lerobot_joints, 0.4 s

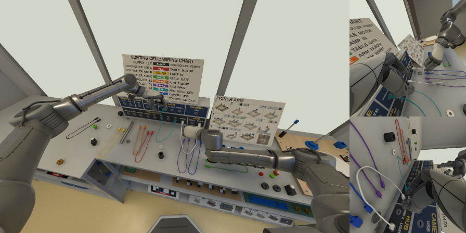R joints 36 50 -72 119 -6 -47 10, 602 -116 917, 73 -18 -66, 25 97 0, 11, tips 15 31 134, 16 70 135, 7 47 80, -11 44 71. L joints 65 46 -56 88 114 -56 -29, 667 58 1038, -20 -29 -94, -28 93 -23, 17, tips 15 -27 134, 16 -74 136, 7 -47 80, -11 -43 71. Torso joints 797. Base. Camera 138 -3 1500, 72 -2 -70, -3 -100 0
{"right_j1.pos": 36.4, "right_j2.pos": 50.1, "right_j3.pos": -72.2, "right_j4.pos": 118.8, "right_j5.pos": -6.4, "right_j6.pos": -46.9, "right_j7.pos": 10.3, "right_grip.pos": 11, "right_thumb_x.pos": 15.4, "right_thumb_y.pos": 31.2, "right_thumb_z.pos": 133.9, "right_index_x.pos": 16.2, "right_index_y.pos": 70.2, "right_index_z.pos": 135.1, "right_middle_x.pos": 6.9, "right_middle_y.pos": 47.4, "right_middle_z.pos": 79.8, "right_ring_x.pos": -11.1, "right_ring_y.pos": 43.5, "right_ring_z.pos": 71.1, "left_j1.pos": 65.0, "left_j2.pos": 45.8, "left_j3.pos": -56.5, "left_j4.pos": 87.6, "left_j5.pos": 113.9, "left_j6.pos": -55.7, "left_j7.pos": -29.1, "left_grip.pos": 16, "left_thumb_x.pos": 14.8, "left_thumb_y.pos": -27.3, "left_thumb_z.pos": 134.0, "left_index_x.pos": 16.3, "left_index_y.pos": -74.3, "left_index_z.pos": 135.6, "left_middle_x.pos": 7.1, "left_middle_y.pos": -46.9, "left_middle_z.pos": 80.3, "left_ring_x.pos": -10.7, "left_ring_y.pos": -43.1, "left_ring_z.pos": 70.9, "t1.pos": 797.2, "forward.pos": 0.0, "left.pos": 0.0, "turn_left.pos": 0.0}

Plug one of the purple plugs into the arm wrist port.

{"right_j1.pos": 30.5, "right_j2.pos": 46.2, "right_j3.pos": -71.2, "right_j4.pos": 110.8, "right_j5.pos": -13.3, "right_j6.pos": -41.1, "right_j7.pos": 11.0, "right_grip.pos": 11, "right_thumb_x.pos": 15.1, "right_thumb_y.pos": 31.0, "right_thumb_z.pos": 133.9, "right_index_x.pos": 15.8, "right_index_y.pos": 70.7, "right_index_z.pos": 135.2, "right_middle_x.pos": 6.9, "right_middle_y.pos": 47.4, "right_middle_z.pos": 79.9, "right_ring_x.pos": -11.0, "right_ring_y.pos": 43.5, "right_ring_z.pos": 71.2, "left_j1.pos": 66.7, "left_j2.pos": 43.5, "left_j3.pos": -57.0, "left_j4.pos": 82.5, "left_j5.pos": 117.2, "left_j6.pos": -61.2, "left_j7.pos": -25.3, "left_grip.pos": 17, "left_thumb_x.pos": 14.9, "left_thumb_y.pos": -27.2, "left_thumb_z.pos": 134.0, "left_index_x.pos": 16.3, "left_index_y.pos": -73.5, "left_index_z.pos": 135.4, "left_middle_x.pos": 7.1, "left_middle_y.pos": -46.9, "left_middle_z.pos": 80.3, "left_ring_x.pos": -10.8, "left_ring_y.pos": -43.8, "left_ring_z.pos": 70.5, "t1.pos": 797.3, "forward.pos": 0.1, "left.pos": 0.0, "turn_left.pos": 0.0}
